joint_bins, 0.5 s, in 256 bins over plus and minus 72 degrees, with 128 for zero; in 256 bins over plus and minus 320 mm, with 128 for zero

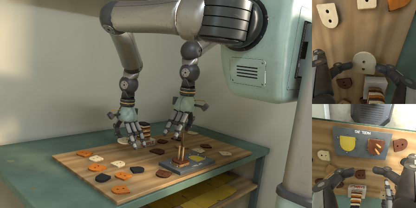R joints 98 16 -114 121 -68 -4 92, 377 -48 138, 0 -1 -100, -19 98 -1, 36, tips 0 -29 129, 23 98 133, 0 25 130, -23 98 133. L joints 93 11 -125 78 -55 10 -21, 572 79 65, 0 -2 -100, 100 -1 0, 47, tips 0 34 131, 23 -94 137, 0 -31 132, -23 -95 135. Torso joints 810. Base. Camera -311 822 444, 69 -70 -18, -70 -71 10

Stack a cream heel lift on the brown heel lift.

135 153 111 113 140 134 39 69 128 128 128 128 128 128 128 129 128 128 128 128 147 126 127 175 132 120 91 65 128 127 128 128 129 129 128 130 127 128 131 130 127 128 128 128
